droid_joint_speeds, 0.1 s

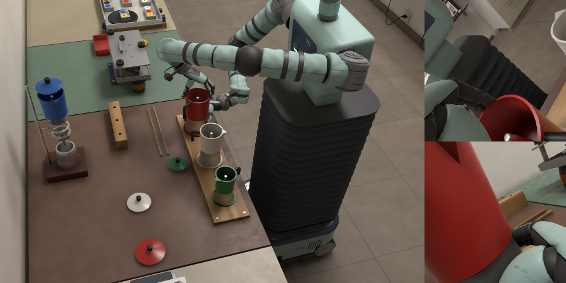R joints 30 32 -68 110 116 76 -35, 459 -21 52, 62 73 -29, 76 -65 0, 77, tips 14 -4 105, 19 86 105, 5 85 106. L joints 106 8 -103 42 -91 135 -17, 458 -21 174, 0 0 -100, 96 -27 0, 81, tips 14 11 103, 18 -88 105, 3 -85 106. Torso joints 270. Base. Camera 801 1167 1177, -23 -67 -70, -96 28 4

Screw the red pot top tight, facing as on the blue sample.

[0.00, 0.00, 0.00, 0.00, -0.01, 0.00, 0.00, 0.24, 0.000, 0.000, 0.000, 0.000, 0.000, 0.000, 0.000, 0.000, 0.000, 0.01, 0.05, 0.03, 0.09, 0.01, -0.04, 0.07, 0.00, 0.004, 0.015, -0.002, 0.002, -0.013, -0.013, -0.002, -0.012, -0.002, 0.000, 0.000, 0.000, 0.00]
